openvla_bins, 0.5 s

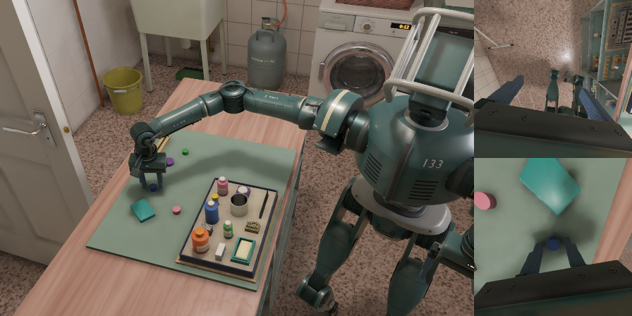R -276 86 1367, 0 74 68, -100 1 -1, 43. L 427 255 820, 1 73 68, -80 -40 44, 110. Base. Camera 1024, -1 -73 -68

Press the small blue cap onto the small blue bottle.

128 133 133 128 127 127 43 128 128 128 128 128 128 255 128 128 128
